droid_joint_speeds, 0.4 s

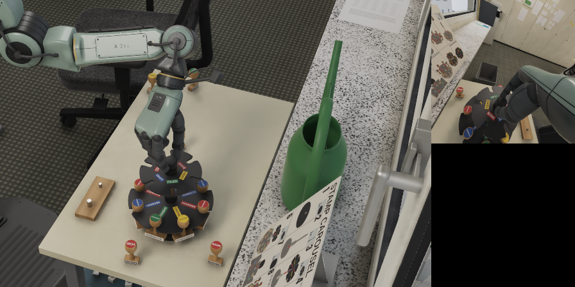R joints -24 20 80 -39 -108 116, 606 82 937, 21 -3 -98, -13 -99 0, 13, tips 19 33 148, 20 77 150, 8 54 76, -13 52 68. Torso joints 785. Camera 1156 -827 2032, -31 64 -70, 88 47 4

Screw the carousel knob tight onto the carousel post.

[0.00, -0.03, 0.03, -0.01, 0.04, -0.05, 0.91, -0.003, -0.022, 0.004, -0.003, 0.022, 0.006, 0.000, 0.000, 0.000, 0.000, 0.000, 0.000, 0.000]
